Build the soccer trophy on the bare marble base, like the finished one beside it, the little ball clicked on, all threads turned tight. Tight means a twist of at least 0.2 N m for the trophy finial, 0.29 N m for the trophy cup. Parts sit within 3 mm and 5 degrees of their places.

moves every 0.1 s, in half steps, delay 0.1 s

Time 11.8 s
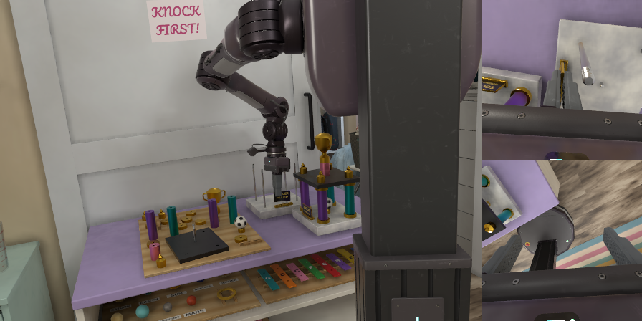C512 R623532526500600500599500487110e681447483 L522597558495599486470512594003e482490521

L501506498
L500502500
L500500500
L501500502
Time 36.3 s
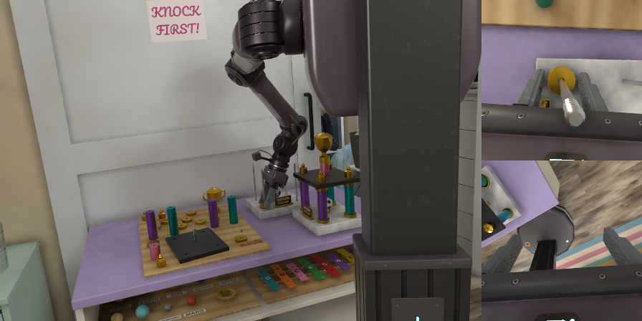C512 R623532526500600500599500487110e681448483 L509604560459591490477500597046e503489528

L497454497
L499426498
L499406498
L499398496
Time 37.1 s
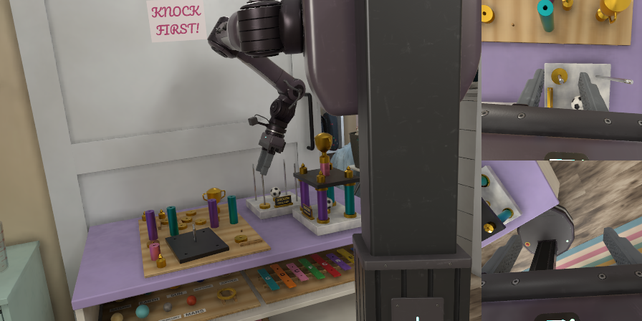C512 R623532526500600500599500487110e681448483 L508570558459591493481499598046e490461525

L473498441498530501500
L472532437500534500500
L474542443500536500500
L477544448500536500500
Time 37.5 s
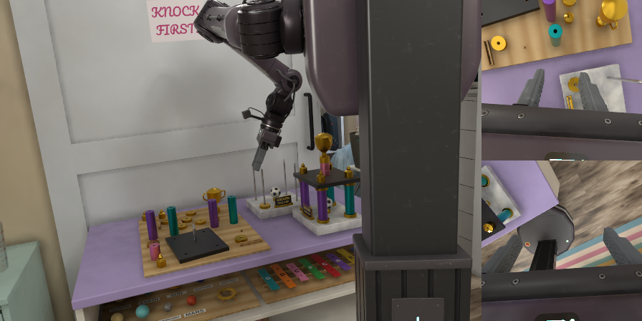C512 R623532525500600500599500487110e681448483 L503571546458591502505499600046e482458521

L479542448500534500500e461534488
L480540450500534500500e452550482
L480540451500536500500e450556478
L480540450500536500500e448552471
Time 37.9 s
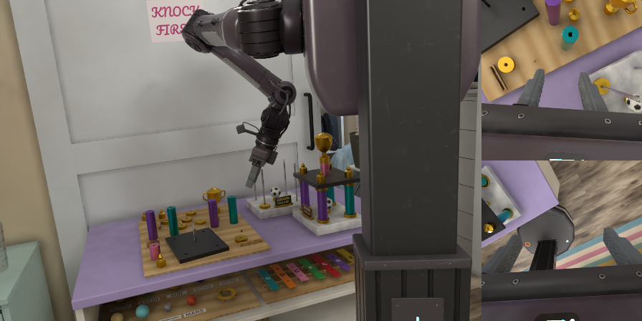C512 R623532526500600500599500487110e681448483 L498580535460591514532500595046e472468517

L480540450500536500500e449548466
L480542450500536500500e445548457
L481544447502536499500e439548444
L480546443502534499500e438542434
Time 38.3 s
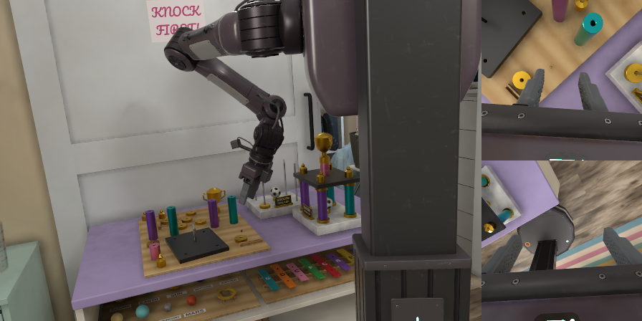C512 R623532526500600500599500487110e681448483 L494590524466591524557500582046e459479507

L480548441500532500500e438534424
L479544446500528500500e443520422
L481534453500522500500e458506437
L489522468500516500500e477500463
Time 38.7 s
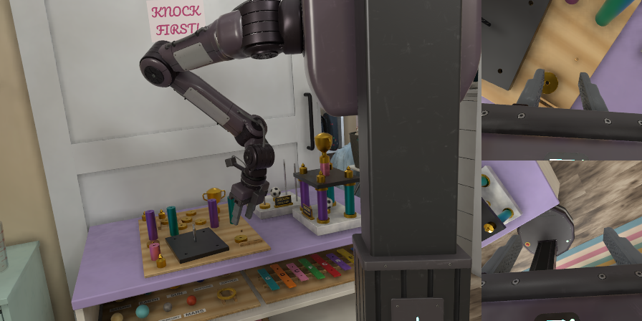C512 R623532525500600500599500487110e681448483 L489600512471591531574500568046e448484492

L498510486e492500488
L501502498
hold
hold
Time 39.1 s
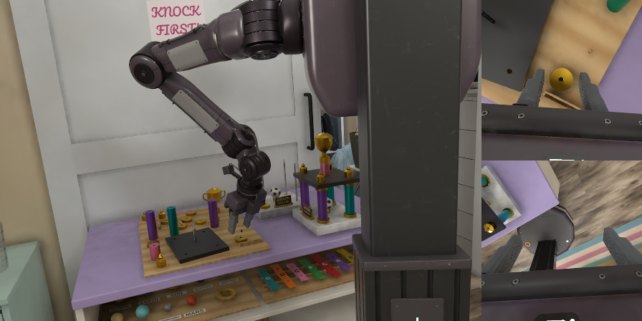C512 R623532526500600500599500487110e681448483 L488602509473591532577500564046e447484490

hold
L499510496
L501522496502500499500e507514509
L501528498e505520505
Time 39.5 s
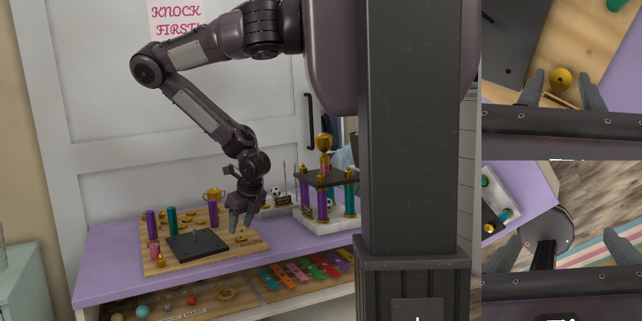C512 R623532525500600500599500487110e681448483 L488604509473591533577500564046e448485491

L499526498e504522499
L502518499e504518499
L501512498e499510498
Le502506499
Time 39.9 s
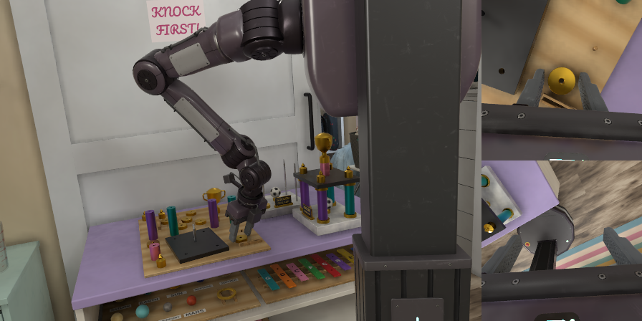C512 R623532526500600500599500487110e681448483 L488609509473590533577500564046e448489490

L499500498
hold
L499498498500500500483
hold
hold
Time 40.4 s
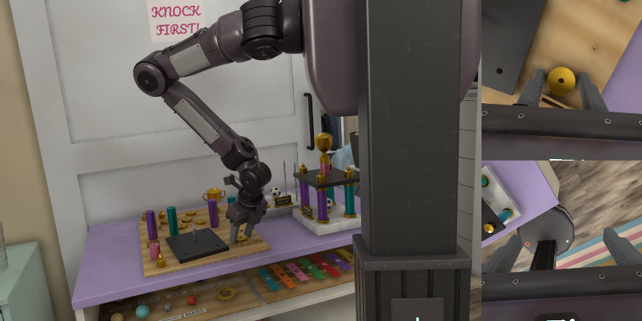C512 R623532526500600500599500487110e681448483 L488610509473591533577500564046e448489490

L501500498
hold
hold
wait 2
L505472505500506500500e483488476
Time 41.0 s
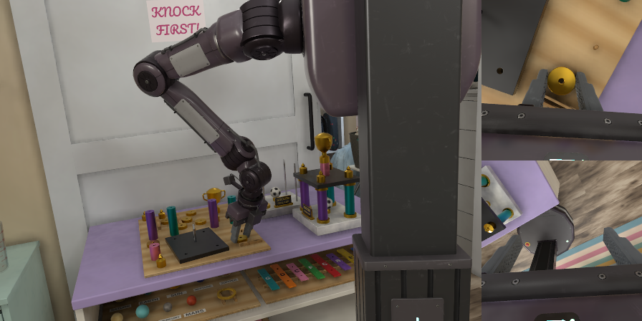C512 R623532526500600500599500487110e681448483 L488610509473591533577500564037e448489490

L514444515500514500500e472480452
L524444529500524500500e479482460
L536456542500534500500e490492480
L540464549500538500500
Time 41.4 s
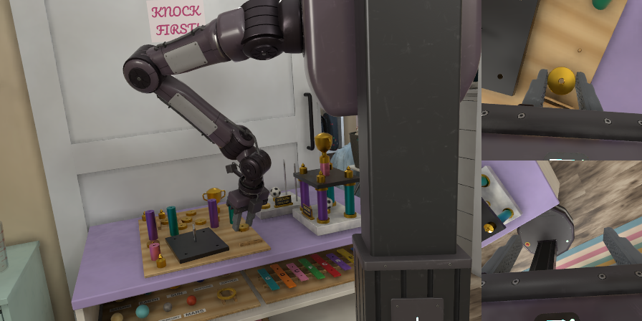C512 R623532525500600500599500487110e681448483 L492600514478591536585500552037e444485482

L540468547500538500500
L537470544502536499500
L533472539502536499500
L533470537502536499500
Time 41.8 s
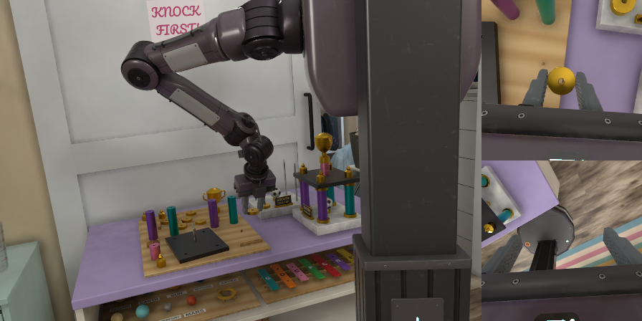C512 R623532526500600500599500487110e681448483 L501593525489591541597500525037e443483482

L534472534500538500500
L534474532500538500500
L532474535500536500500
L530474533500536500500
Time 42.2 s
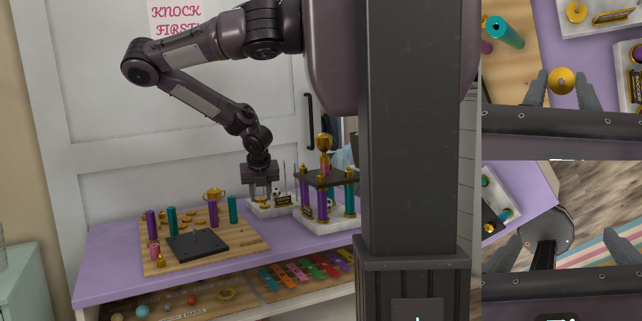C512 R623532526500600500599500487110e681448483 L508587533502591542600500497037e443482483

L532474533500538500500
L530474533502536499500
L529474529500536500500
L531472531500538500500
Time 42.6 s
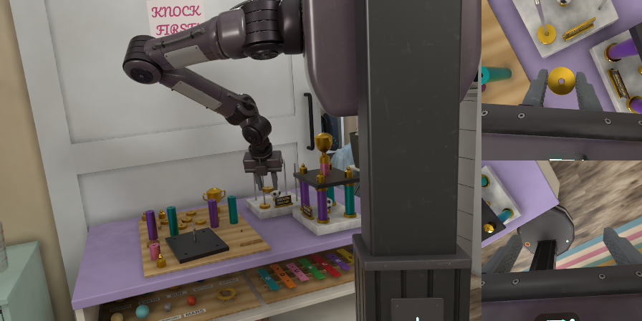C512 R623532526500600500599500487110e681448483 L515582541514590541595500468037e444480485

L531474531500538500500e512486528
L531474531500536500500e515486531
L531474531500536500500e516494529
L531474531500536500500
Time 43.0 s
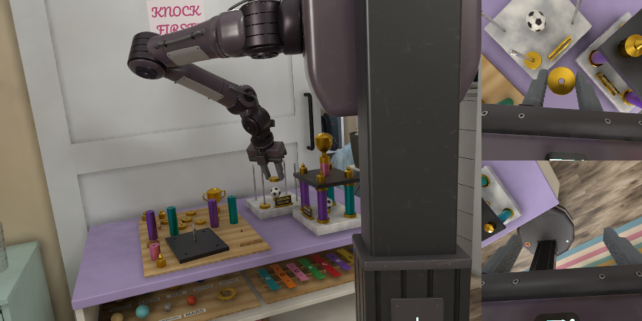C512 R623532526500600500599500487110e681448483 L522576548525591535582500442037e447478490

L531472531500536500500
L532470533500538500500
L534470534500538500500
L535470536502536499500
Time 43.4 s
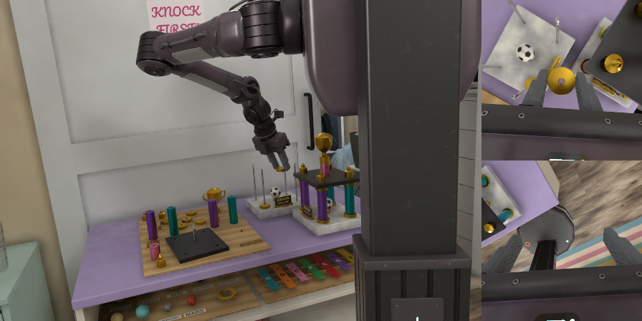C512 R623532526500600500599500487110e681448483 L529570556534591526562500421037e451476498

L536468540502536499500
L541468543501536502500
L541474545501536502500
L529504529500526500500e541492545
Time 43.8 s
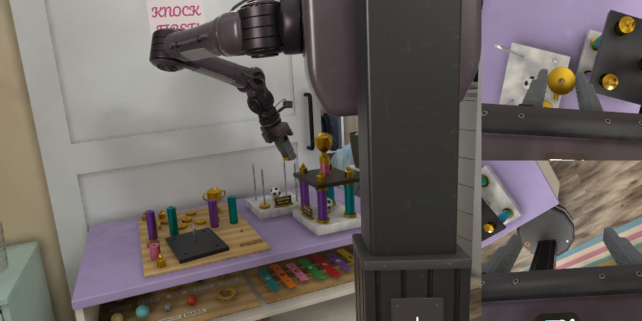C512 R623532526500600500599500487110e681448483 L537564566539591516537500407037e460474508

L514530513500514500500
L502526501
hold
L499498496502500499500
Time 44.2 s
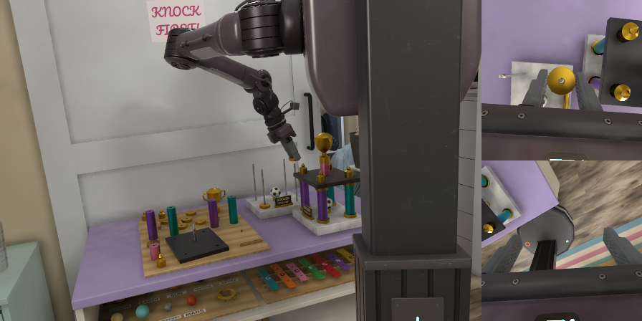C512 R623532526500600500599500487110e681448483 L540568569541591512528500404037e463474511

hold
L501500498
L500506500
L500510500
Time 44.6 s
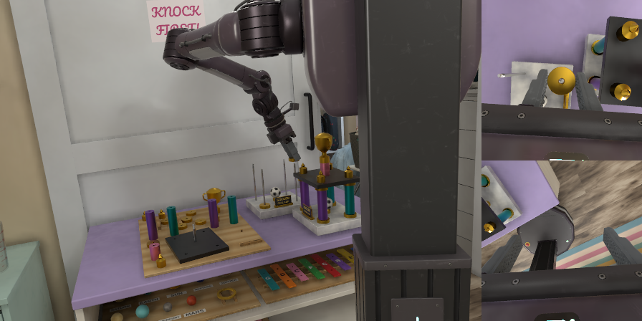C512 R623532526500600500599500487110e681448483 L540568569541591512527501404037e463475511

L499510498
L499508496500500500500
L499508496
L499508498
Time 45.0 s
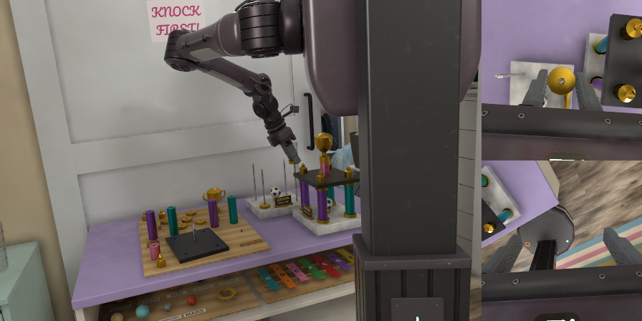C512 R623532526500600500599500487110e681448483 L540571569541591512527500404037e463476511

hold
hold
hold
hold
L501524498
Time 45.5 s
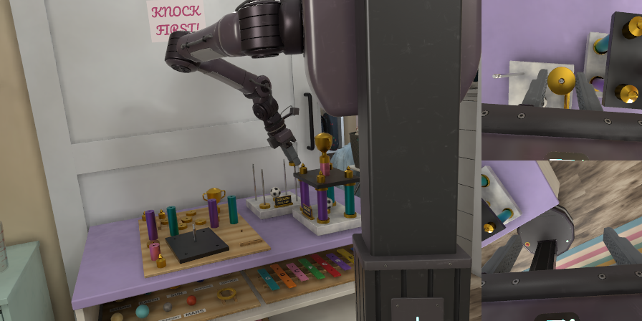C512 R623532526500600500599500487110e681448483 L540572569541591512527500404037e464476512

L501554498
L501572498
L499578498
L499578498500500500500
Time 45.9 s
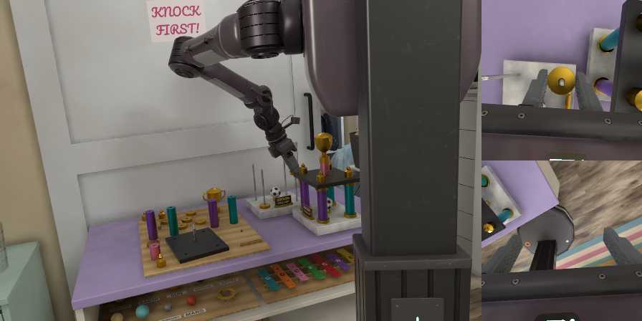C512 R623532526500600500599500487110e681448483 L540584569541591512527500404037e468483514

L499574498
L499562496
L499548498
L499532498
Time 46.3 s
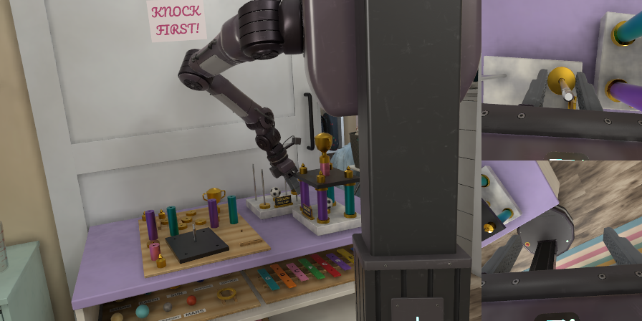C512 R623532526500600500599500487110e681448483 L540600569541591511527500404037e472490516

L499522496
L499510498
hold
hold
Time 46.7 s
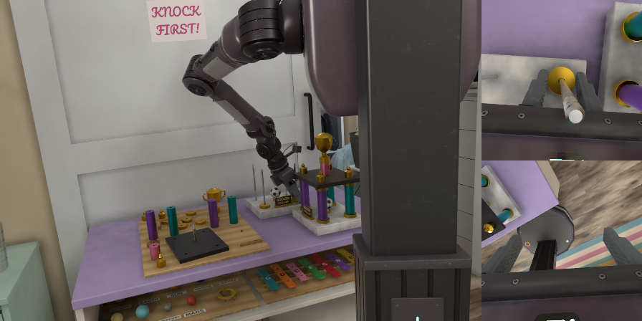C512 R623532526500600500599500487110e681448483 L540604569541591512527500404037e473492516

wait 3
L502498499
hold
hold
L499498498500500500510
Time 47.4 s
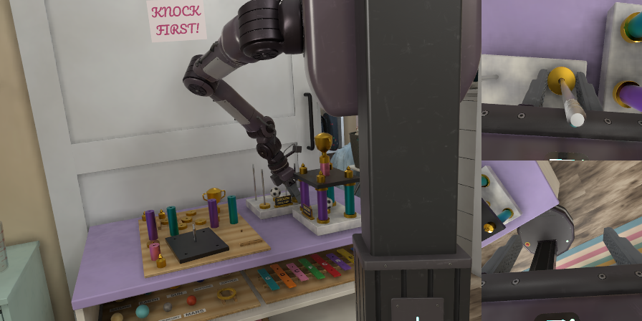C512 R623532526500600500599500487110e681448483 L540604569541591512527500404037e474492516

L499498498500500500509
hold
hold
L499492498
L499466498
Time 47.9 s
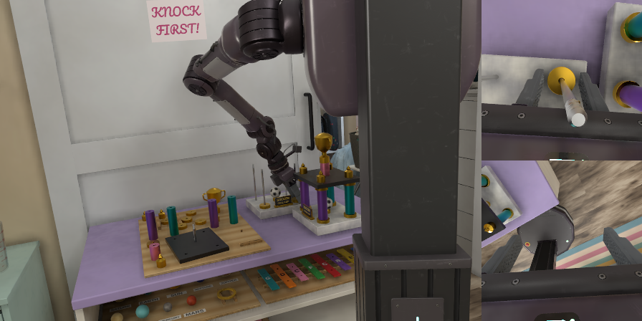C512 R623532526500600500599500487110e681448483 L540604569541591512527500404046e473492516

L499436498
L497412497500498500500
L492398494500494500500
L474400488500490500500e458448474
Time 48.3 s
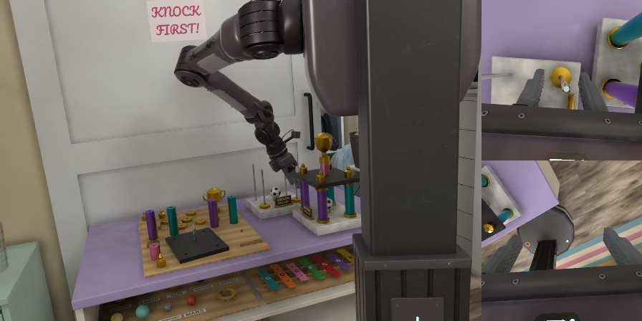C512 R623532526500600500599500487110e681448483 L539586569540591513530500404046e466483513

L453412482500486500500
L429430476500484500500
L412450473498482501500
L402470475498480499500
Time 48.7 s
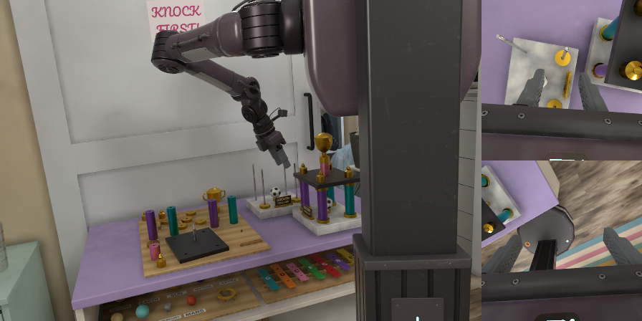C512 R623532525500600500599500487110e681448483 L524570564538591518541500409046e453475500

L397484481499478498500
L395492487500478500500
L392498492501476502500
L392502499500476500500
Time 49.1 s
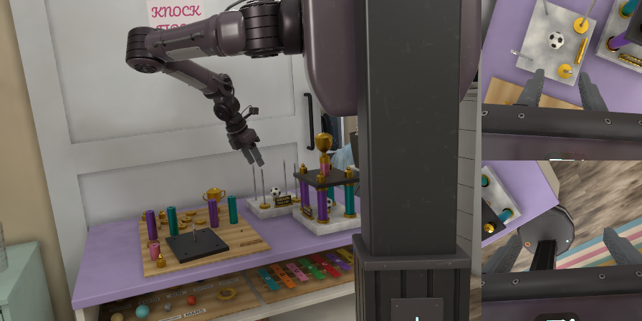C512 R623532526500600500599500487110e681448483 L500568562535590524557500418046e443475483

L393504504500476500500
L395504510500476500500
L395504517500478500500
L397508524501478502500
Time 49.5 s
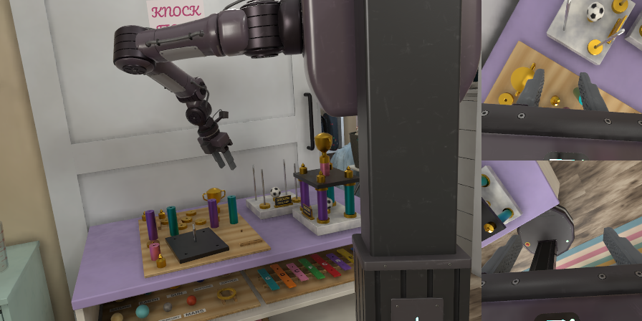C512 R622532526500600500599500487110e681448483 L476569564531590530571500429046e440476475

L400514530501478502500
L405526532500478500500
L410540535500480500500e516506541
L424560531501482502500e520512557
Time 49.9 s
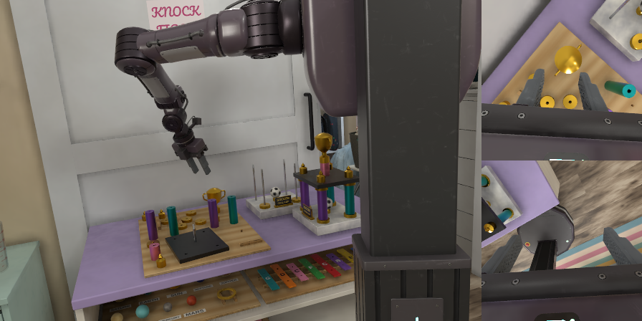C512 R623532526500600500599500487110e681448483 L454576571525591534581499442046e442477480

L442572530501482502500
L465588516501486502500
L485592506501490502500
L498578499
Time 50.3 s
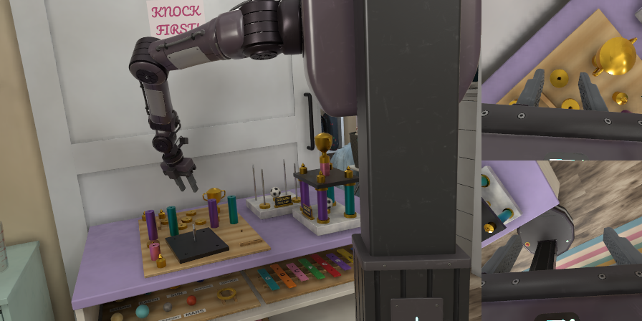C512 R623532526500600500599500487110e681448483 L445594576521591536587500451046e448484491

L503556497
L505528496502500499500
L503506497
hold
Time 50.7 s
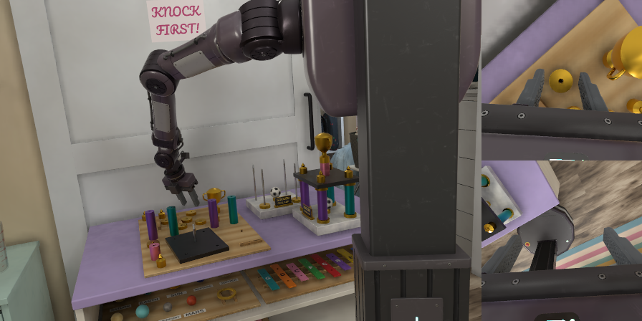C512 R623532526500600500599500487110e681448483 L445603576521591537587500451046e451489494

hold
hold
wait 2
L504496499
hold
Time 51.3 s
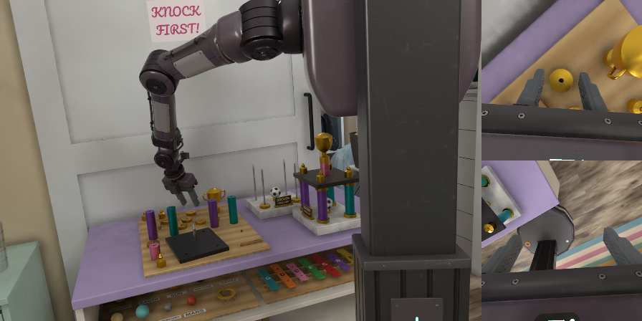C512 R623532526500600500599500487110e681448483 L445602576521590537587500451046e451489494

hold
L501498498
hold
L501504498
L501514496
L500522494
